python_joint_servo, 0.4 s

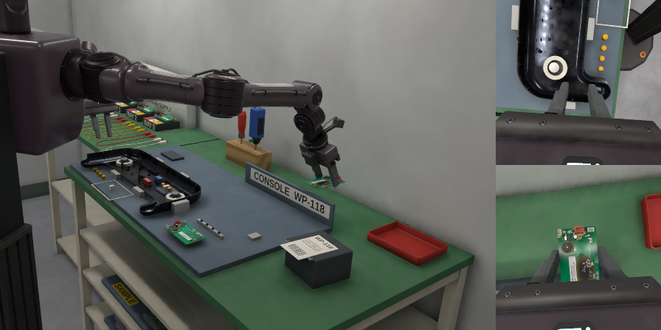R joints 101 96 -108 70 -59 -4 102, 408 -735 122, 32 -27 -91, -62 -78 1, 60. L joints 106 22 -119 83 -59 35 29, 510 56 129, -21 -28 -94, -81 59 0, 30. Torso joints 772. Base. Camera -1013 -883 664, 91 25 -34, 28 -96 4
right.servo_j([1.769, 1.678, -1.886, 1.225, -1.024, -0.077, 1.781])
right.gripper.move(0.060)
left.servo_j([1.849, 0.383, -2.076, 1.455, -1.023, 0.611, 0.511])
left.gripper.move(0.030)
torso.move(0.772)
base.move(0.000, 0.000, 0.000)

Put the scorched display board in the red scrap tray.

right.servo_j([1.769, 1.675, -1.887, 1.224, -1.024, -0.076, 1.783])
right.gripper.move(0.056)
left.servo_j([1.848, 0.381, -2.078, 1.450, -1.023, 0.613, 0.508])
base.move(-0.061, -0.080, 0.021)
